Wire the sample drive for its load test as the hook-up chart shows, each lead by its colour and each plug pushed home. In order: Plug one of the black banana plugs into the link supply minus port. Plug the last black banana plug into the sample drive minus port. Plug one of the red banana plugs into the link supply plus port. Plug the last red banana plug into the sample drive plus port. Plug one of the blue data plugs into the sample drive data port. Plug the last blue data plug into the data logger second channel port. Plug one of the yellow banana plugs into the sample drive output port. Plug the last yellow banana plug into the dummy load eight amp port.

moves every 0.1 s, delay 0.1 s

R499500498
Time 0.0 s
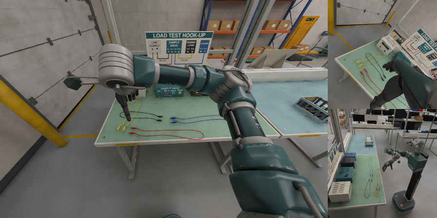C543 R466571330501600500473500596096t515488623i521606624m504606625r487607622l472604602e550543323 E484542

Rm500498500
Ri498500500m500481499r500489501l500498501
Ri496500500m500456485r500458494l502476507
Ri495500500m502444462r502436467l506446496
Rm502457456r503448447l507438468
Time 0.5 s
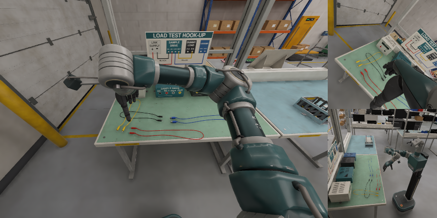C543 R466571330500600500473500596087t515488623i518605624m504574618r487579621l473591608e550543323 E484542

Ri498500500m502481468r502476454l504461454
Rm501495486r501496475l502487462
Rm500499493r500500493l500501484
Rm500500495l501500495
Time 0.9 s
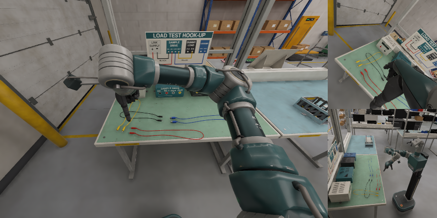C543 R466571330500600500473500596072t515488623i516605624m506544579r490540569l478539563e550543323 E484542

Rr500500498e504491498
Rl501500498e509478495
Re510466491
Rl500500499e509463489
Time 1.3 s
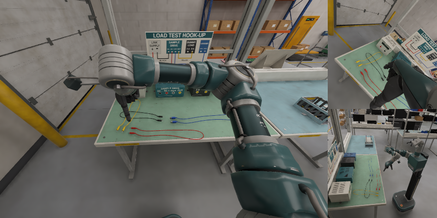C543 R466572330501600500473500596072t515488623i516605624m506544574r490540566l479539560e552539322 E484542

Re507463487
R499499499e506465486
Re504465484
Re502465483
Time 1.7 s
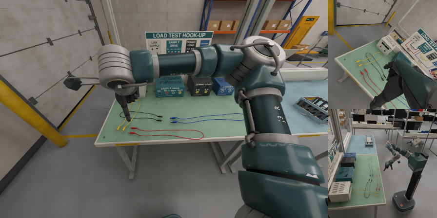C543 R466572330501600500473500596072t515488623i516605624m506544574r490540566l479539560e554524317 E484542

Re500466482
hold
Re500491494
hold
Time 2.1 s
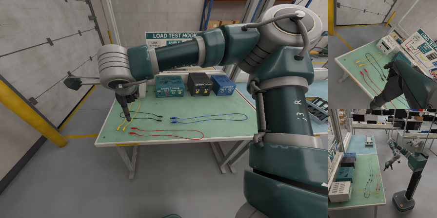C543 R466572330500600500473501596072t515488623i516605624m506544574r490540566l479539560e554511311 E484542

hold
hold
B502502499
B508506496
B517513491
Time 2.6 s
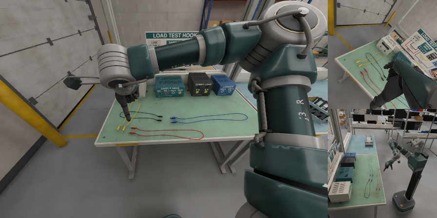C543 R465571330500600500473500596072t515488623i516605624m506544574r490540566l479539560e553510311 E484542

B527520486
B536527481
B543533478
B548537475
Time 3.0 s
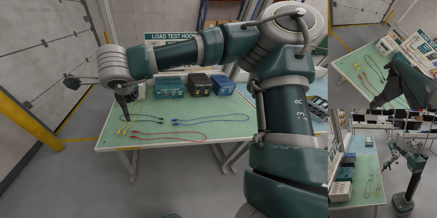C542 R465571331500600500473500596072t515488623i516605624m506544574r490540566l479539560e553510311 E484542

B552539473
B554540471
B554540471
B553539472
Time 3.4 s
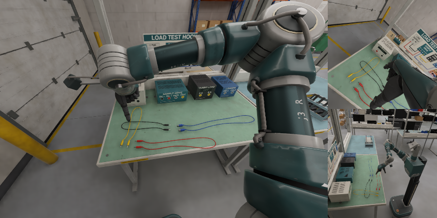C543 R465571331500600500473501596072t515488623i516605624m506544574r490540566l479539560e554510311 E484542

B550537474
B545533476
B538529479
B531523483
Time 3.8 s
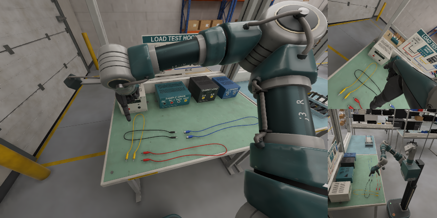C543 R466571330500600499473501596072t515488623i516605624m506544574r490540566l479539560e555510310 E484542

B522517488
B513510493
hold
hold
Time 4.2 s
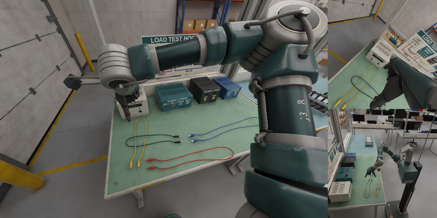C543 R466571330501600499473501596072t515488623i516605624m506544574r490540566l479539560e556510309 E484542

hold
hold
hold
hold
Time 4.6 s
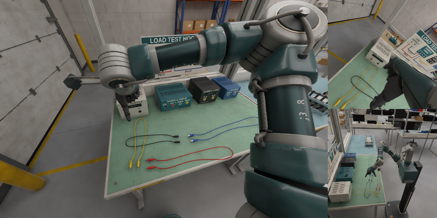C543 R466571330500600500473500596072t515488623i516605624m506544574r490540566l479539560e554510311 E484542

R499500499
hold
hold
hold
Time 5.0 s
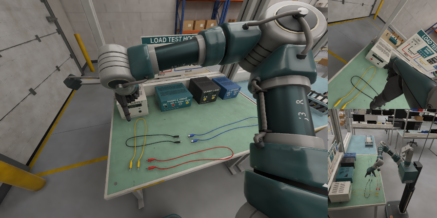C543 R466571330500600499473501596072t515488623i516605624m506544574r490540566l479539560e554510310 E484542

R500501499500507500500t500502500i500499500
R502503500500516500500t500507502i499493502
R505507501500525500500t500512501i500489501
R508510502500530500500t500514500i500485499
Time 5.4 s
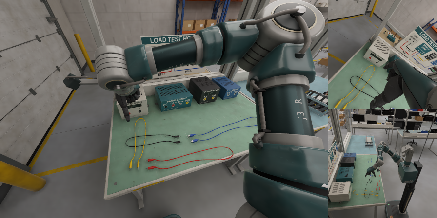C543 R466572331500600499483501599068t515490624i515603624m506544574r490540566l479539560e552510310 E484542

R511514503500533501500t500511497i500488495
R514517504501534501500t500509492i500489488
R517520506501534501500t500511485i500488484e485503503
R519523507501534501500t501510485i501490487e487505504
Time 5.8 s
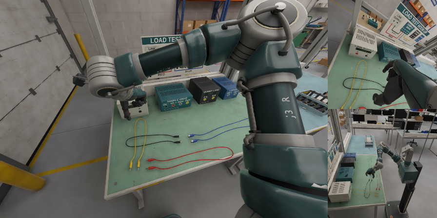C543 R471577332498600500527501596044t515506622i515585620m506544574r490540566l479539560e545509311 E484542

R521525508501534502500t501511489i501490493
R522526509502534502500t501512495i501491498
R522526509502534502500i502488500
R521526509503534502500t501510500i501495501
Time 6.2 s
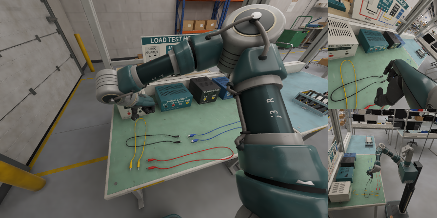C543 R479587336496600502569501573023t516519607i517572607m506544574r490540566l479539560e541512313 E484542

R521526508504534502500i501495500
R521526508504534501500t501505500
R521526509504534501500t500498499i500497499
R521526510505534501500t500504497i501490496m500500498r500501498l500500498e499518508
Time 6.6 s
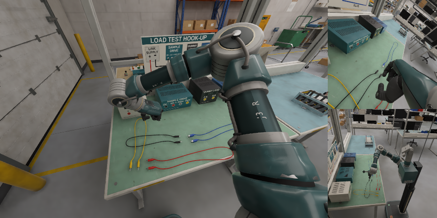C543 R488598340496600509595501532010t517529607i518565608m506544574r490540566l479539560e540519317 E484542

R521526509506533500500t500501500i500499500m501500500r500501500l501500500e499517507
R521525509506533500500t500504499i500496499m500500499l500500499e500518507
R520526509506533499500t500500501i499504502m500500501r500500501l500500501
R521526510506534498500
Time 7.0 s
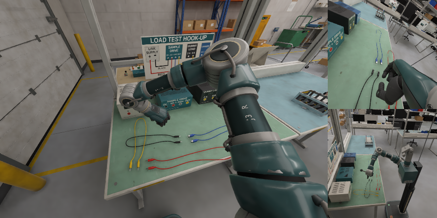C543 R499610345503598518598500480005t517532605i518560606m506544573r490541566l479539559e540528321 E484542

R521527510506534497500t500499501m500500501
R521526510506533497500
R521527509506533496500
R520527508506533495500
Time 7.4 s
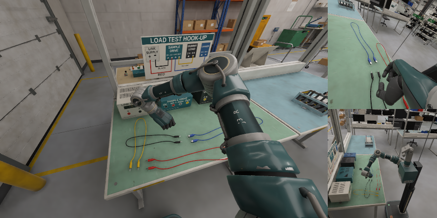C543 R507620349515596521581500442007t517531606i518562608m506544574r490540566l478539560e541536322 E484542

R517527506505533494500
R515527504504532493500
R512528502504532493500
R511528500503531492500
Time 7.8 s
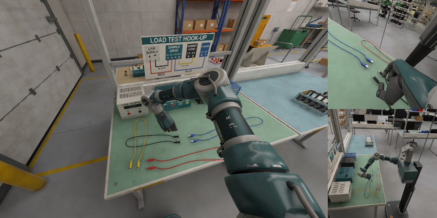C543 R515631352533593517546500411007t517531606i518563608m506544574r490540566l478539560e540547324 E484542

R508525498502525494500
R505522496501517496500
R502516495501509498500
R500511496
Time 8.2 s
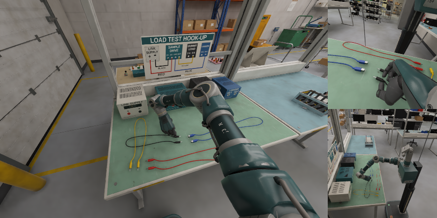C543 R520642351546589505512499401007t517531606i518563608m506544574r490540566l478539560e538558325 E484542

R499505497
hold
hold
R500499499
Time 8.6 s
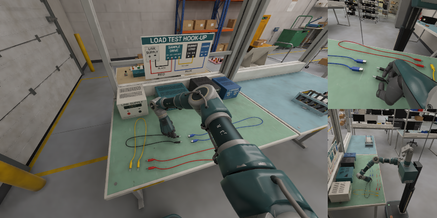C543 R520645350546588504509500400007t517531606i518563608m506544574r490540566l478539560e538560325 E484542

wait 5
R499499498
R499498497
hold
hold
hold
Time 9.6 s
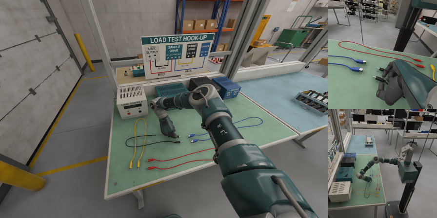C543 R520645350546589504509500400007t517531606i518563608m506544574r490540566l478539560e538560325 E484542

R501504495
R502508491e501503500
R503510491e499502500
R501510494e497505500
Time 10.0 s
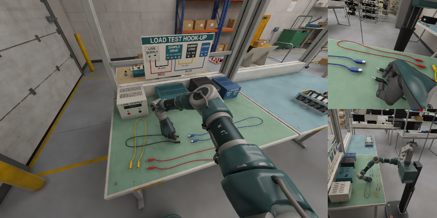C543 R520647348546588504509500400007t517531606i518563608m506544574r490540566l478539560e539560325 E484542

R499509498
R499508502
R499505504
R499504504
